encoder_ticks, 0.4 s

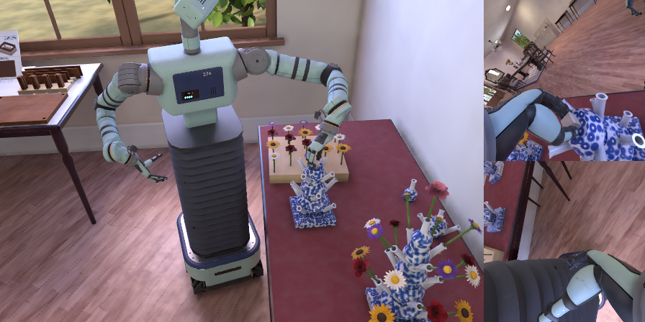R joints -41 33 4 132 -129 90 -156, 125 -201 817, -33 92 -23, 54 -2 -84, 81, tips 13 -10 103, 18 89 104, 3 90 105. L joints 32 75 -23 103 119 -74 -15, 469 319 949, 0 0 -100, -52 85 0, 18, tips 14 -23 104, 20 -54 105, 7 -54 105. Torso joints 258. Base. Camera 1444 -171 1781, -78 18 -60, 27 96 -6
1578,2422,2093,3552,582,3069,267,81,13,-10,103,18,89,104,3,90,105,2413,2897,1782,3216,3400,1210,1882,18,14,-23,104,20,-54,105,7,-54,105,258,0,0,2048

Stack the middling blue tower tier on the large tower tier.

1578,2422,2093,3552,582,3069,268,81,13,-10,103,18,89,104,3,90,105,2410,2895,1781,3215,3397,1212,1880,6,14,-22,104,20,-55,105,6,-55,105,258,0,0,2048
